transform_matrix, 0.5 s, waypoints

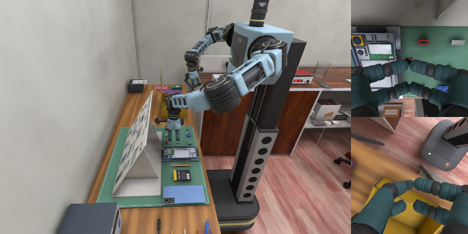R 271 -291 140, -12 -7 -99, -51 86 0, 0, tips 1 0 133, 19 13 106, -19 13 105, -19 -12 105. L 423 158 59, 0 -1 -100, 0 -100 1, 0, tips 19 8 108, 19 -9 109, -19 -7 108, -19 6 108. Base. Camera 458 913 676, -5 -84 -54, -100 5 2
right matrix: -0.854 -0.505 -0.123 0.271 -0.500 0.863 -0.072 -0.291 0.143 0.000 -0.990 0.140; gripper: 0.000; thumb: 0.001 0.000 0.133; index: 0.019 0.013 0.106; middle: -0.019 0.013 0.105; ring: -0.019 -0.012 0.105
left matrix: 1.000 0.001 0.000 0.423 0.001 -1.000 -0.006 0.158 0.000 0.006 -1.000 0.059; gripper: 0.000; thumb: 0.019 0.008 0.108; index: 0.019 -0.009 0.109; middle: -0.019 -0.007 0.108; ring: -0.019 0.006 0.108
base: 0.000 0.000 0.000

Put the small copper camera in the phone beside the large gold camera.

right matrix: -0.854 -0.505 -0.124 0.271 -0.500 0.863 -0.073 -0.291 0.143 0.000 -0.990 0.141; ring: -0.019 -0.012 0.106
left matrix: 1.000 0.011 0.001 0.443 0.011 -1.000 -0.003 0.230 0.001 0.003 -1.000 0.026; thumb: 0.019 0.005 0.107; index: 0.019 -0.005 0.106; middle: -0.019 -0.004 0.106; ring: -0.019 0.004 0.106
